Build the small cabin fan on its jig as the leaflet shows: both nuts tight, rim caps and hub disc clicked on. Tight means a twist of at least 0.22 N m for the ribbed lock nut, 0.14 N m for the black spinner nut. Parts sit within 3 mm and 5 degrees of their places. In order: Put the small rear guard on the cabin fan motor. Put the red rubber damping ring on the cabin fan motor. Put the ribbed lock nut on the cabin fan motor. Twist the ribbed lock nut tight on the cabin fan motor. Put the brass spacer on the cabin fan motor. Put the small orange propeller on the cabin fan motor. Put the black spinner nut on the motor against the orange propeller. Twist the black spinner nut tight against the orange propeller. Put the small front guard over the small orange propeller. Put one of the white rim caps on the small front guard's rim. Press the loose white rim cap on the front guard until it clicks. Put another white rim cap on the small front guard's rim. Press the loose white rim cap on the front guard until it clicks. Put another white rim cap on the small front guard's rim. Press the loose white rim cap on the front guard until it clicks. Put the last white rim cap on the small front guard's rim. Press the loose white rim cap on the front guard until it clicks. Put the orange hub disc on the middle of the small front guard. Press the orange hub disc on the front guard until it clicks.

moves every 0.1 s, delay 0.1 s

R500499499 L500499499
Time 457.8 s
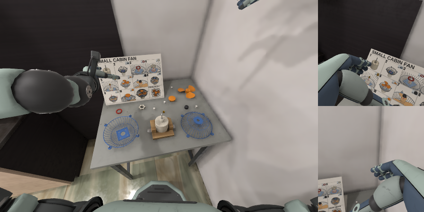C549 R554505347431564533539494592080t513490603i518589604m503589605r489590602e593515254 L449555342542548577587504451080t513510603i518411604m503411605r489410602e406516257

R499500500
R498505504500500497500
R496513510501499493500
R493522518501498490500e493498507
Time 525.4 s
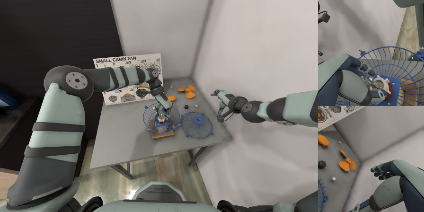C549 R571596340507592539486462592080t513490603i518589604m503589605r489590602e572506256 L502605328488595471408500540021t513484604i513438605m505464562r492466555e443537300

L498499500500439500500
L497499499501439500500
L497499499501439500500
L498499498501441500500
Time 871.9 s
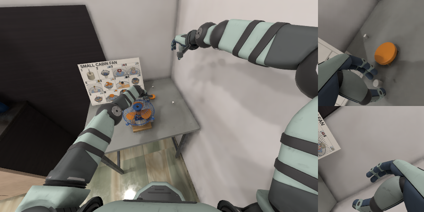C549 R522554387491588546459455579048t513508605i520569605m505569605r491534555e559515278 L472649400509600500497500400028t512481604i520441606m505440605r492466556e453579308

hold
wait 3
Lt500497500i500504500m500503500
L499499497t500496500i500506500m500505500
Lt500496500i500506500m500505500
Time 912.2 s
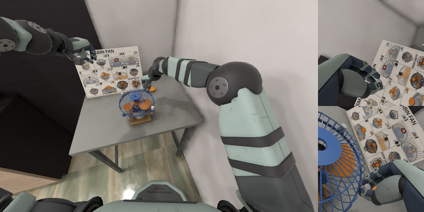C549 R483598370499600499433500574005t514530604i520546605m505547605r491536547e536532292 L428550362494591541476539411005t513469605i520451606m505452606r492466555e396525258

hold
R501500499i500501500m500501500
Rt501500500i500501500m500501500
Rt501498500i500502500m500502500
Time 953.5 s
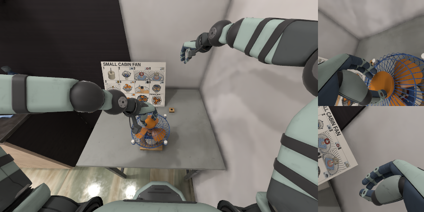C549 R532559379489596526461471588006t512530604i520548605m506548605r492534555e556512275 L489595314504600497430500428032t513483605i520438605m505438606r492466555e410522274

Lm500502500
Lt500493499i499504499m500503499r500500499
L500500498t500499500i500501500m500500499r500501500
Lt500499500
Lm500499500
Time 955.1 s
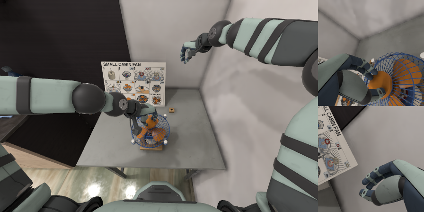C549 R532559379489596527461471588006t512530604i520548605m506548605r492534555e556513276 L489596315504600498430501428026t512480604i520441605m505442605r492466556e410522275

hold
Lm501499502
hold
Lm501498502
hold
Lt501498501
Lm500497502
L500500499500500500500
L500501499499500500500
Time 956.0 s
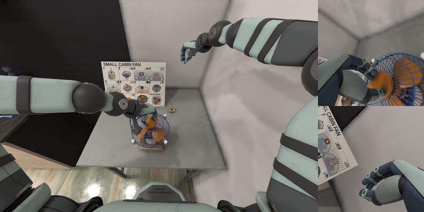C549 R532559379489596527461471588006t512530604i520548605m506548605r492534555e556513276 L489596315504600498430501428026t513480605i520441605m505442605r492466556e410522275

L500499498t500501500i500498500m500496502
L499492497t500504499i500497500m500493501
L500484498i500497500
L501479499m500498499
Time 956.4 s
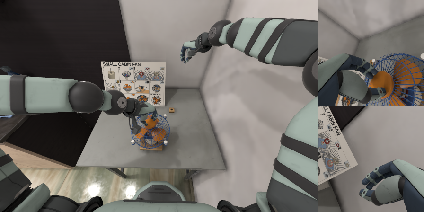C549 R532559379489596526461472588006t512530604i520548605m506548605r492534555e556512275 L489593314504600497430501428032t513482605i520439605m505436607r492466556e410521272

L501480499m500501499
L500488499m500502499
hold
hold
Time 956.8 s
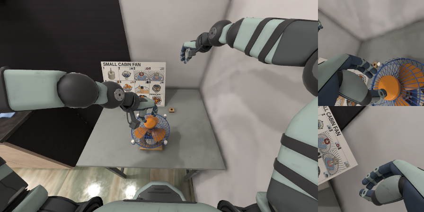C549 R532559379489596526461471588006t512530604i520548605m506548605r492534555e556512275 L489588314504600497430501428033t513483604i520438605m505437606r492466556e409519270

hold
L493494502502499500500
L484487506505498499500
L477479510508496499500
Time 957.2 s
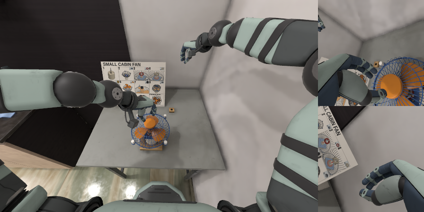C549 R532559379489596526461472588006t512530604i520548605m506548605r492534555e556512275 L487586315505600499431502428033t513483604i520438605m505437606r492466556e408520269

L474473512510495498500e477510485
L476470512513494497500e475516490
L480471512515493497500e478517494
L485473511515493497500e485514496
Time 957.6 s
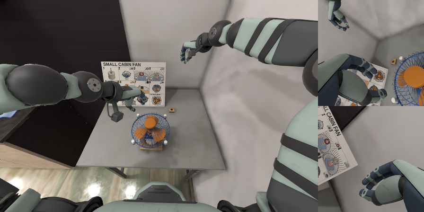C549 R532559379489596526461471588006t512530604i520548605m506548605r492534555e556513275 L477575321508598515437517424033t513484604i520438605m505437606r492466556e399524263

L490476509513494497500e491510498
L494480506510495498500e495505498
L497485504508496499500
L499491502
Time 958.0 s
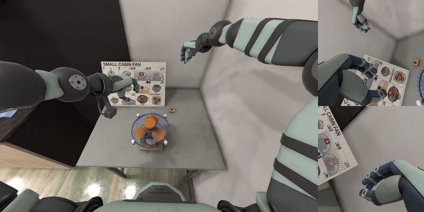C549 R532559379489596526461472588006t512530604i520548605m506548605r492534555e556512275 L472565325510594534445534423033t513484604i520438605m505437606r492466556e394528260

L500497500502499500500
hold
hold
hold
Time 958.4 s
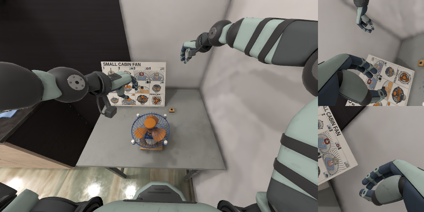C549 R532559379489596526461471588006t512530604i520548605m506548605r492534555e556513275 L472564326509593536446535424033t513483604i520438605m505437606r492466556e394528260

hold
L501499499
hold
hold
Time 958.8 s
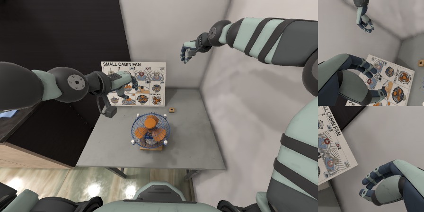C549 R532559379489596526461471588006t512530604i520548605m506548605r492534555e556513275 L472564326509593536446535424033t513483604i520438605m505437606r492466556e394528260

hold
hold
hold
hold
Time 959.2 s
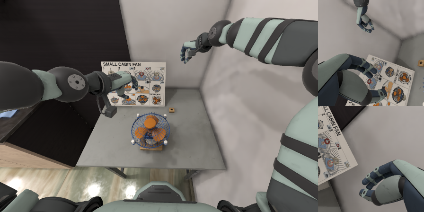C549 R532559379489596526461471588006t512530604i520548605m506548605r492534555e556512275 L472564326509593536446535424033t513484604i520438605m505437606r492466556e394528260

done
